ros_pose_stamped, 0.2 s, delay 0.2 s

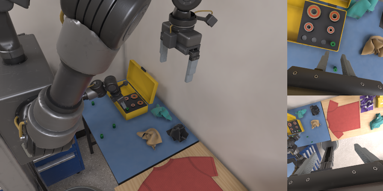R 447 -281 740, 0 0 -100, 0 -100 0, 110. L 512 229 145, 33 0 -94, -1 -100 0, 35. Base. Camera 88 -672 1072, 41 64 -65, 85 -52 3
right_pose: {position: {x: 0.4467, y: -0.2812, z: 0.7402}, orientation: {x: -1.000, y: 0.000, z: 0.000, w: 0.000}}
right_gripper: {position: 0.1100}
left_pose: {position: {x: 0.5119, y: 0.2290, z: 0.1449}, orientation: {x: -0.986, y: 0.003, z: -0.167, w: 0.000}}
left_gripper: {position: 0.0350}
base: {forward: 0.0000, left: 0.0000, turn_left: 0.000}

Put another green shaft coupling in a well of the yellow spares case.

right_pose: {position: {x: 0.4464, y: -0.2810, z: 0.7405}, orientation: {x: -1.000, y: 0.000, z: 0.000, w: 0.000}}
left_pose: {position: {x: 0.4458, y: 0.2093, z: 0.1013}, orientation: {x: -0.988, y: 0.002, z: -0.152, w: -0.001}}
left_gripper: {position: 0.0395}
base: {forward: 0.0001, left: 0.0000, turn_left: -0.001}
